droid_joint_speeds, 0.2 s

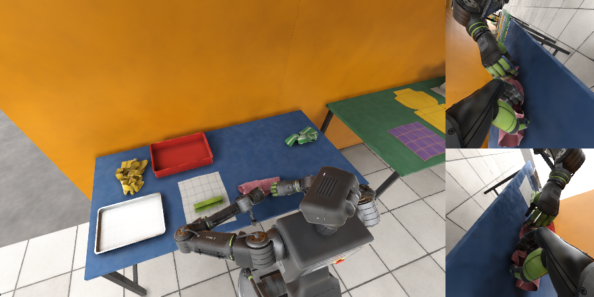R joints 29 48 -51 138 41 -62 -19, 359 -76 824, 46 0 -89, 12 99 6, 36, tips 15 21 124, 21 72 125, 4 72 125, -12 73 121, -28 75 109. L joints 53 54 -78 137 35 -49 -6, 369 70 825, 51 -2 -86, -8 99 -7, 36, tips 15 -21 124, 21 -73 126, 4 -72 125, -12 -73 121, -28 -75 109. Torso joints 353. Base. Camera -146 403 1909, 64 -19 -74, -31 -95 -2

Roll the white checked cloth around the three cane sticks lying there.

[0.05, 0.08, 0.08, 0.09, 0.27, -0.12, 0.14, 0.62, 0.000, 0.000, 0.000, 0.000, 0.000, 0.000, 0.000, 0.000, 0.000, 0.000, 0.000, 0.000, 0.000, 0.000, 0.000, -0.03, 0.12, 0.05, 0.20, 0.01, -0.08, 0.13, 0.62, 0.000, 0.000, 0.000, 0.000, 0.000, 0.000, 0.000, 0.000, 0.000, 0.000, 0.000, 0.000, 0.000, 0.000, 0.000, 0.000, 0.000, 0.000, 0.00]
